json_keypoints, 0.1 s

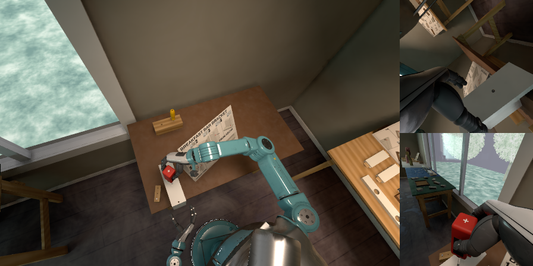R 530 35 1125, -16 52 -84, 96 29 0, 35, tips 15 20 124, 18 70 125, 3 71 125. L 391 79 858, 95 -30 -8, 30 95 0, 95, tips 15 9 124, 21 -100 125, 4 -102 125. Base. Camera 328 107 1910, 31 -34 -89, -64 -77 7
{"right": {"points": [549.0, -27.9, 1225.8, 503.6, 26.9, 1125.4, 556.3, 43.0, 1125.4], "thumb": [15.0, 20.5, 124.5], "index": [18.4, 70.5, 125.2], "middle": [3.4, 70.7, 125.2]}, "left": {"points": [277.5, 115.2, 868.0, 408.9, 133.7, 858.5, 374.1, 24.3, 858.0], "thumb": [15.4, 8.7, 123.8], "index": [20.8, -99.8, 125.1], "middle": [4.4, -102.5, 124.8]}, "base": [0.0, 0.0, 0.000]}

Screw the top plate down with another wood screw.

{"right": {"points": [548.6, -29.4, 1224.0, 510.9, 28.6, 1123.9, 549.3, 40.3, 1124.3], "thumb": [19.9, 64.6, 105.6], "index": [20.1, 41.5, 114.3], "middle": [5.1, 56.2, 120.1]}, "left": {"points": [299.6, 108.5, 866.2, 430.0, 123.9, 856.5, 397.2, 20.7, 856.0], "thumb": [15.4, 2.7, 125.8], "index": [20.8, -96.8, 126.1], "middle": [4.4, -101.5, 125.8]}, "base": [0.1, 0.0, 0.000]}
